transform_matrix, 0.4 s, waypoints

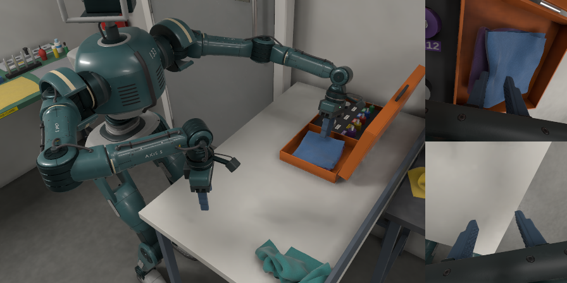R 473 -130 165, 0 1 -100, 56 -83 0, 60. L 554 411 66, 0 -34 -94, 0 -94 34, 26. Base. Camera 968 -587 879, -55 56 -62, 76 64 -9
right matrix: 0.829 0.559 0.000 0.473 0.559 -0.829 0.005 -0.130 0.003 -0.005 -1.000 0.165; gripper: 0.060
left matrix: 1.000 0.000 0.000 0.554 0.000 -0.940 -0.340 0.411 0.000 0.340 -0.940 0.066; gripper: 0.026
base: 0.000 0.000 0.000

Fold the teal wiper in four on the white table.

left matrix: 1.000 0.000 0.000 0.546 0.000 -0.966 -0.257 0.403 0.000 0.257 -0.966 0.111
